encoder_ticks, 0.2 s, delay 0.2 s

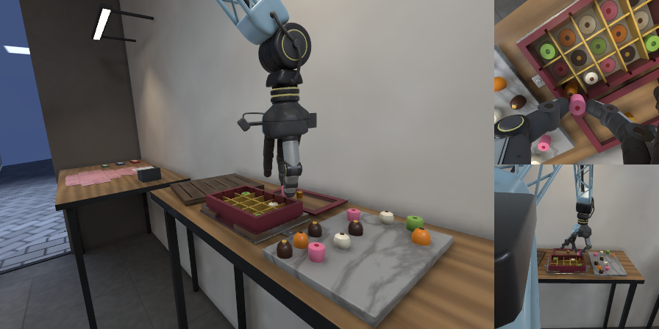R joints 43 40 15 100 -13 41 -72, 641 -358 86, 2 2 -100, 65 76 3, 21, tips 0 -22 176, 30 109 169, 0 22 178, -30 109 169. Torso joints 569. Camera 221 -690 232, 66 73 -18, 73 -68 -6
2542,2507,2220,3191,1902,2509,1232,21,0,-22,176,30,109,169,0,22,178,-30,109,169,569

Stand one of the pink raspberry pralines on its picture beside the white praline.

2542,2495,2289,3249,1834,2494,1062,6,0,-19,175,30,109,169,0,16,176,-30,109,168,569
